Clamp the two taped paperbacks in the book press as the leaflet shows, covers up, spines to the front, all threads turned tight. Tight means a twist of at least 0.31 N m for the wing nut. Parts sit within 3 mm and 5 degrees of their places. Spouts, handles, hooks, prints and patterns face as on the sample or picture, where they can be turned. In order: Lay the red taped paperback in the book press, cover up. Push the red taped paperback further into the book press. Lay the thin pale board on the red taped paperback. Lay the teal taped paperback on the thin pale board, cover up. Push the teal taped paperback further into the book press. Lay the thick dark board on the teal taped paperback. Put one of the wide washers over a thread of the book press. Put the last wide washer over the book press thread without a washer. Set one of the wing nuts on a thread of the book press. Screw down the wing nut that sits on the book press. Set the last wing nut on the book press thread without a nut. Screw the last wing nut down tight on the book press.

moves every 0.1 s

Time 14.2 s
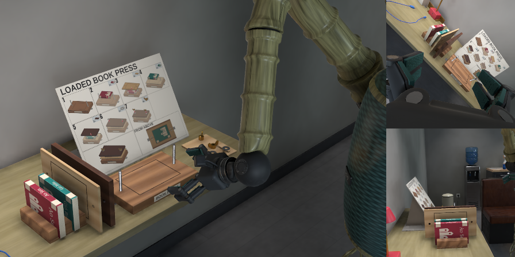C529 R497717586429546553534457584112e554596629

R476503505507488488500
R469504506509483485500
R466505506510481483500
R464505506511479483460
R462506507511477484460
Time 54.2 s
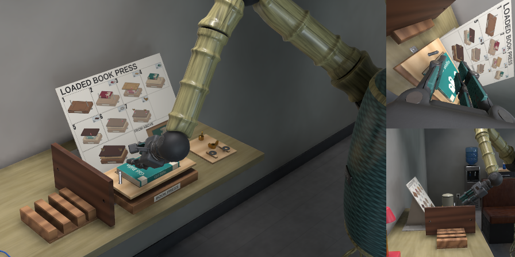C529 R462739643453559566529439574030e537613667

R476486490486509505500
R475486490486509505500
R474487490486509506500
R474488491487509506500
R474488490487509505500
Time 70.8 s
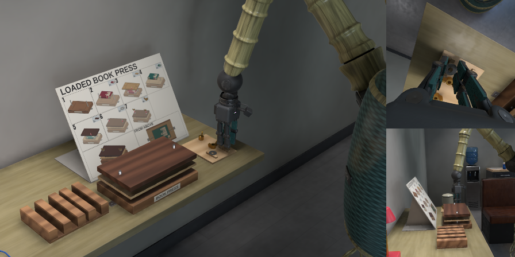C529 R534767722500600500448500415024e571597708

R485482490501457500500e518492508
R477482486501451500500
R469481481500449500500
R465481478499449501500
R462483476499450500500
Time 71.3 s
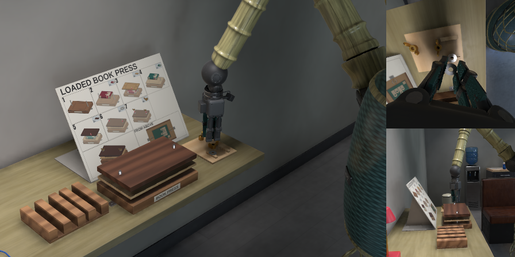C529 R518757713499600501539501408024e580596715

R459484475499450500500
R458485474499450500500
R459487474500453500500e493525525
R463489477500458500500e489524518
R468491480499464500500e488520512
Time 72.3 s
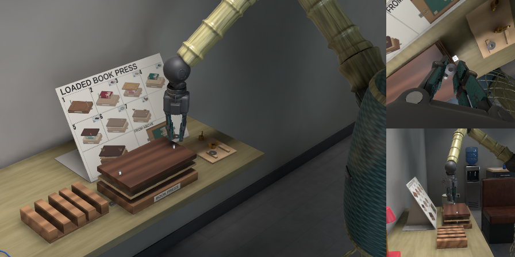C529 R490748697500600500600500493024e575612730

hold
hold
hold
hold
R500500494
R499500488
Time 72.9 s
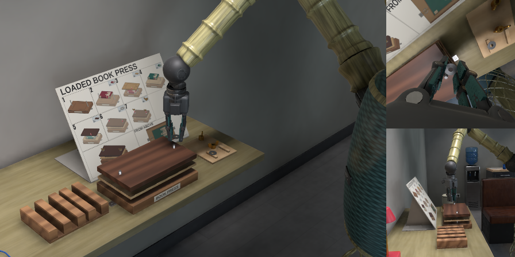C529 R490748696500600500600500493024e575611730

R498500484
R498500484
R499503488
R499505493
R500504496
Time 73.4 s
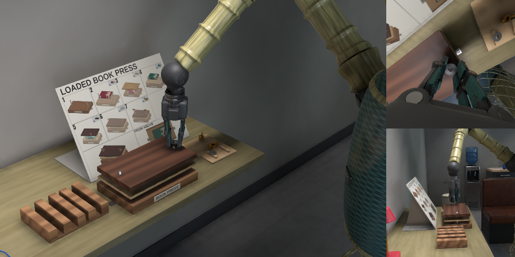C529 R489749689500600500600500493024e570611725

hold
hold
R500499499
hold
R499502500
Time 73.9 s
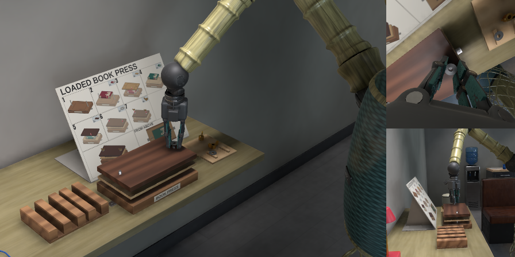C529 R489750689500600500600500493024e570611725

R500504500
R501504500
R500503500
R500502500
hold
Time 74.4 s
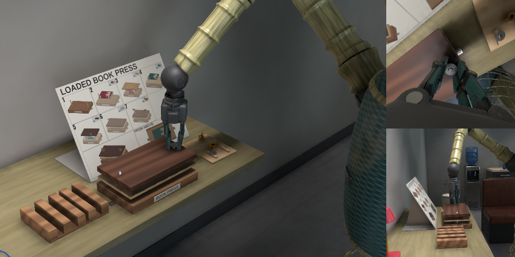C529 R489752689500600500600500493024e569612725

hold
hold
R500500500500500500517
hold
hold
hold
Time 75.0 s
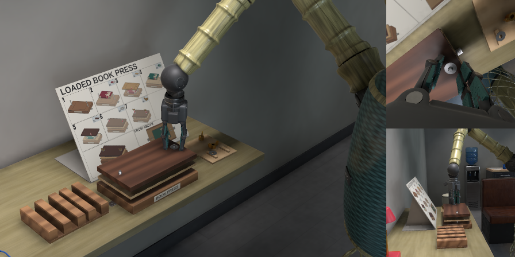C529 R489752689500600500600500493041e569612725

R501499499
hold
hold
hold
R500491499500499500500
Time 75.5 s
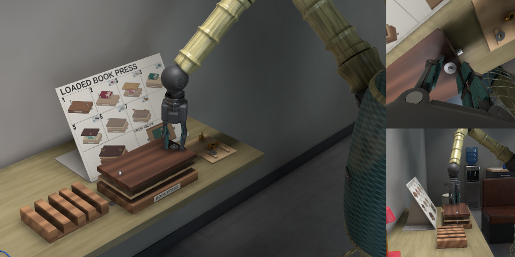C529 R489752689500600500600500493041e569612725

R501481500500498500500
R508474505500493500500
R518473512500486500500
R528481520499480500500e540502534
R536494526499477500500e542510540
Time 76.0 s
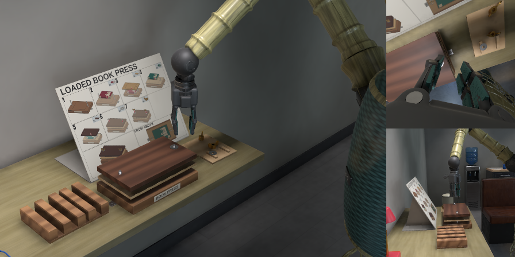C529 R498740695500600499598501518041e584609734

R538510528500476500500e537515538
R536522527501476500500e530519533
R533530524501477499500
R531535523500479499500
R527536520500481500500
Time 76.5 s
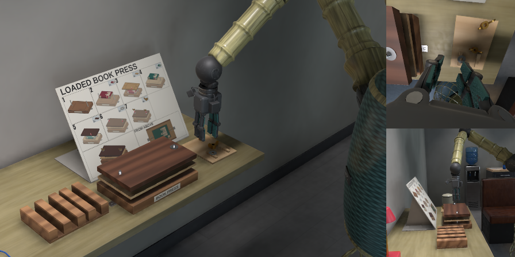C529 R517754709500600499582501557041e600620751

R522534516501485500500e507520516
R515525510501490499500
R509516506500495499500
R504507503500498500500
R502502501
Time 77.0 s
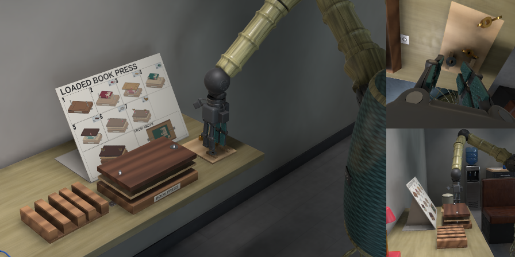C529 R523765714500600499573500568041e602627757

hold
R500500499
hold
hold
hold
R499506500
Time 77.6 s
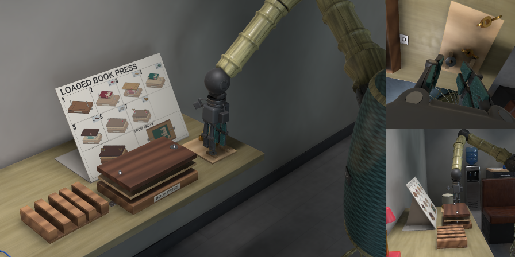C529 R523765714500600500573500568041e602627757

R498513499
R499515500
R500514500
R500510499e494506501
R500507499e496505502
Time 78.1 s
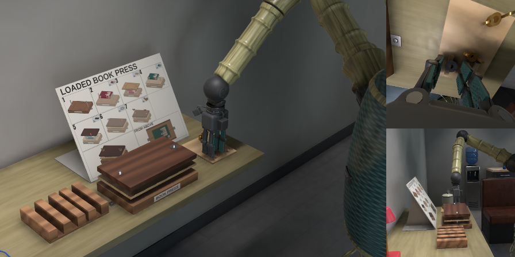C529 R523772714500600500573500568041e597630757

R500505500e497503501
R501504500e497502500
R501502499e499501500
Re500501500
hold
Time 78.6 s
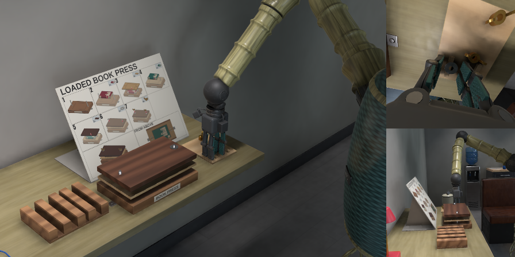C529 R523774714500600500573500568041e596631757

R500499500500499500460
hold
hold
R500500499
hold
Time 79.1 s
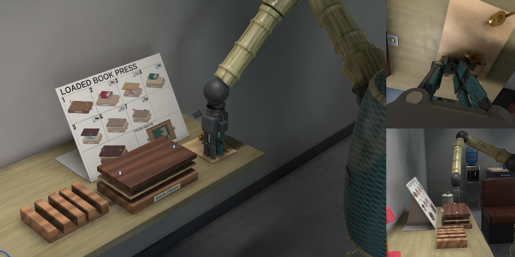C529 R523774714500600499573500569026e596631757

hold
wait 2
R500491499
R500481499500501500500
R497475497501506500500e510488497
R492473493501511500500
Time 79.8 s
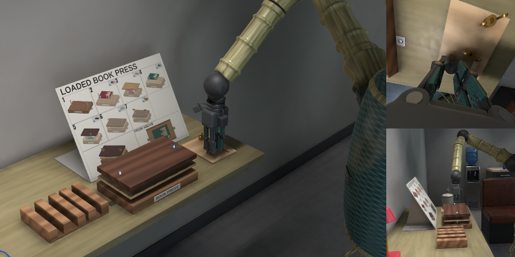C529 R522767714500600500575500566026e600628756

R482470485501514500500
R472469478500516500500
R466472472500516500500
R463476470500515500500e470486474
R462480469500514500500e468490474
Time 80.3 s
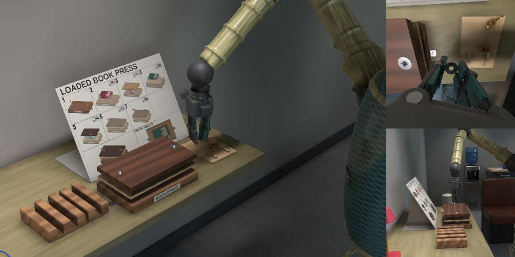C529 R507752702500600501591499541026e589617744

R461484468499513500500
R460487466499512501500
R459490465500510501500
R459493465500508501500
R459496466500506501500e465505470
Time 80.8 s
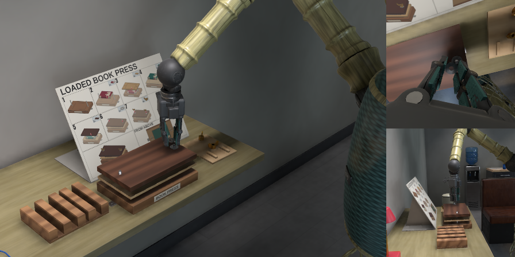C529 R484745683500600501598499521026e568614726

R459499467500505501500
R459502467499503501500
R458503466499502501500
R459503467
R461503469500501501500
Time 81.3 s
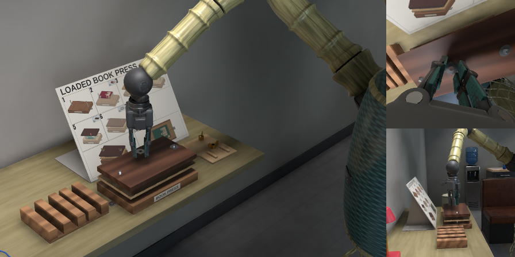C529 R460746665501600500599499515026e549620709

R464503472
R473502480
R484501488
R492500495500501501500
R496499498
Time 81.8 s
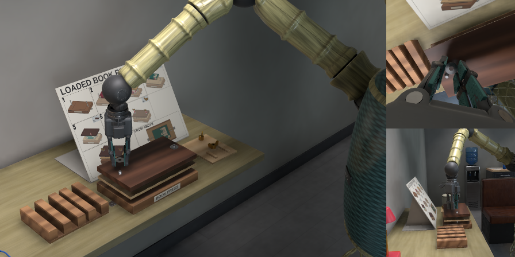C529 R448747655500600500599500514026e539625699

R499499498500500500500
R500500499
hold
R500500501e500503504
hold
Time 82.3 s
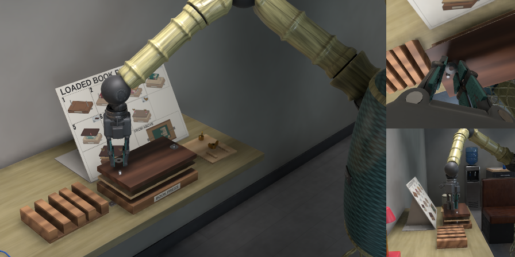C529 R447747654500600500599500514026e539625699

hold
R502500494
R503501488
R503502484
R503503484
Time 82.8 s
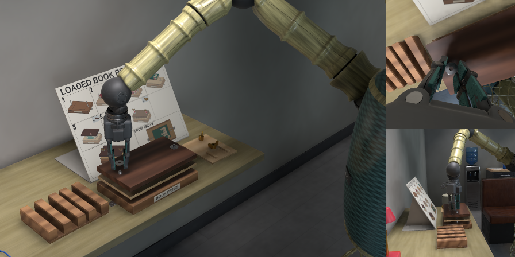C529 R448748650500600500599500514026e538625697

R503505488
R502506493
R501504497
hold
R500500499
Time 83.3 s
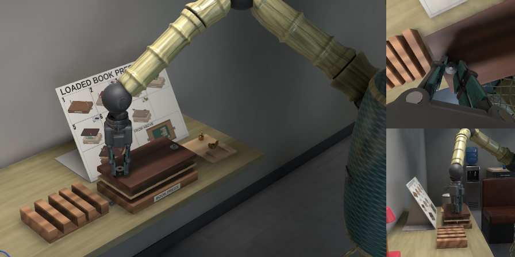C529 R449750647500600500599500514026e537625695

R500500498
hold
R500502499
R501504500
R501505500
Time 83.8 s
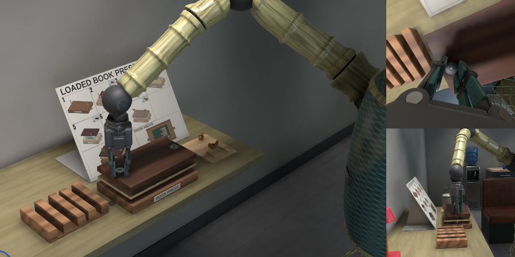C529 R449751646500600500599500514026e536626694

R500504500
R500499500
hold
hold
hold
R500500499
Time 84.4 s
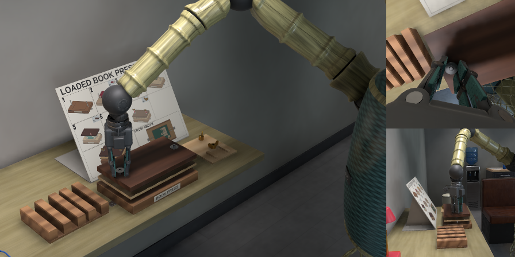C529 R449751646500600500599500514026e536626695

R500500499
hold
R500498499
R500497499
R500497500
hold
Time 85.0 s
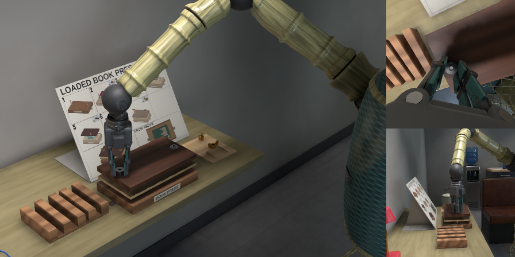C529 R449750646500600500599500514026e537625694

hold
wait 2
R501502499
R501503499
R500504499
R500503499
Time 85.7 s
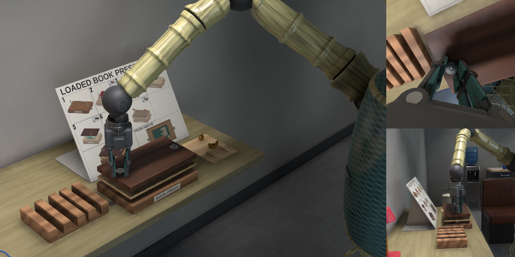C529 R449752646500600500599500514026e536626694

hold
hold
R500499500
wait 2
R500500500500500500515
hold
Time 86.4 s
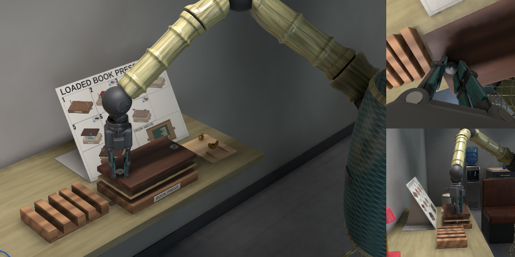C529 R449752646500600500599500514027e536626694

hold
hold
hold
hold
R501490499
R501481501
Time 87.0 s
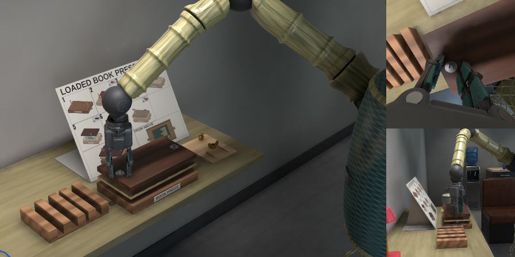C529 R449751646500600500599500514041e537625694

R505473507500501500500
R511469515500502500500
R517472526500503500500
R523478536500504500494e528484530
R526486541500504499500e529487534
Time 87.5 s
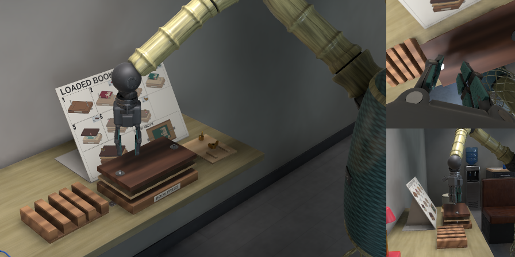C529 R456736657499600500600501509040e548616704

R527492542500504499500e529489532
R528498542500504499500e528492531
R528502542501504499500e527495530
R527507542501505500500
R527512542500505500500
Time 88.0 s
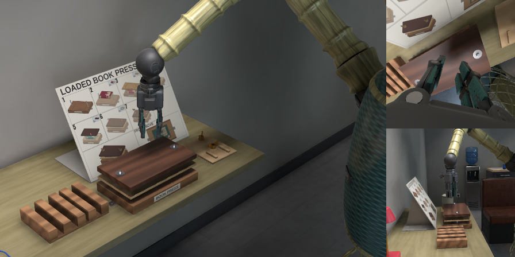C529 R470735678500600500600500502035e564612721

R527515541500506499500
R526517540501506499500
R526519539501505499500
R525520539501505500500e520508524
R526520539500505500500
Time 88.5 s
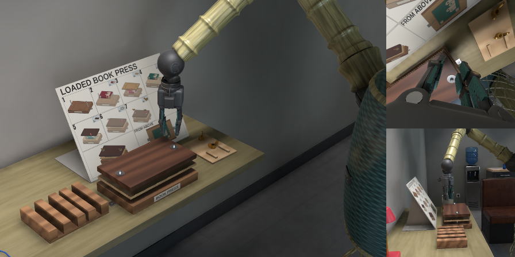C529 R487746703500600500600500491035e577614734

R525520540500505500500
R525519539501504500500
R525518539501503500500
R526518539501503499500e522511522
R526519539e522512521
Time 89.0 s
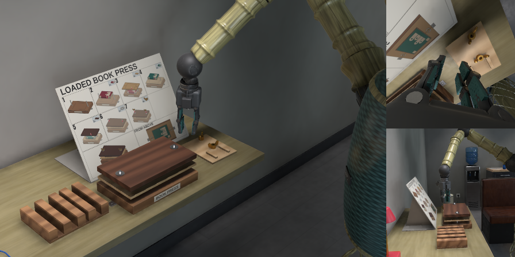C529 R501756725500600500599500483035e590620746

R524519537500502500500
R521516533
R516510523501501500500
R510506514
R504503507
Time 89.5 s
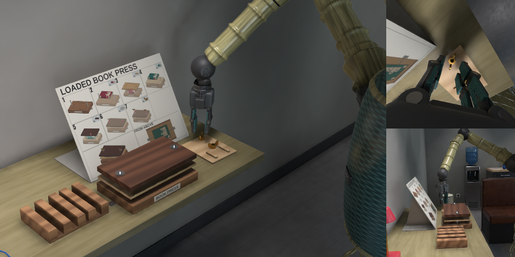C529 R511764740500600500598500481035e599624754

R502501503
hold
hold
hold
R500506501
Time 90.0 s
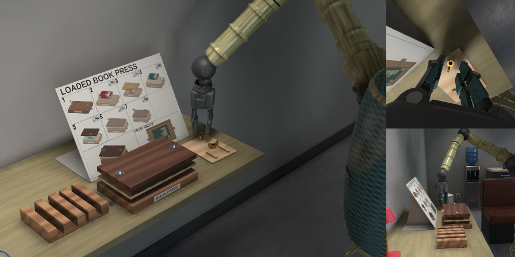C529 R512765742500600500598500481035e599624754

R501513502
R500515501e494510504
R500514500
R501511500
R501508499
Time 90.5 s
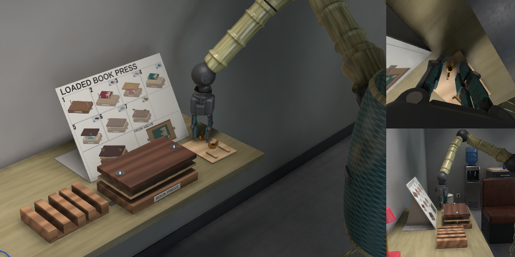C529 R512772743500600500598500481035e595628755

hold
hold
hold
R500499499500500500466
hold
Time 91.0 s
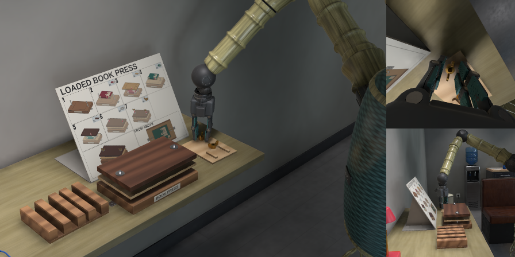C529 R512773742500600500598500481031e595628755

R500500500
hold
hold
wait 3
R500490499
R500479498500497500500
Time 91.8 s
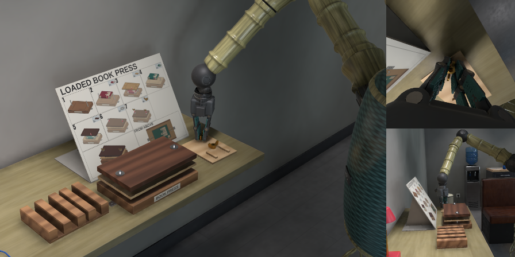C529 R512772742500600500598500481015e596628755

R498472494500483500500
R496470488500467500500e519501509
R492469479500455500500e516505510
R487470470500449500500e507506506
R484471461500448500500e498506502
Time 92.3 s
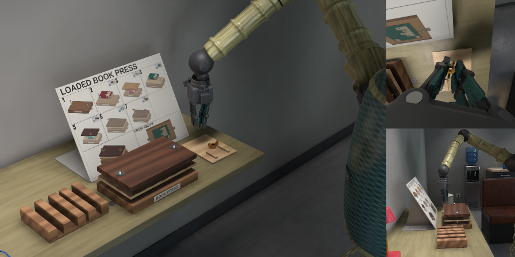C529 R508755734499600500589501545015e603627757

R483474455500449500500e490505499
R481477452500452500500e483502495
R480482452499456500500
R480487451499459500500
R480492451499461500500
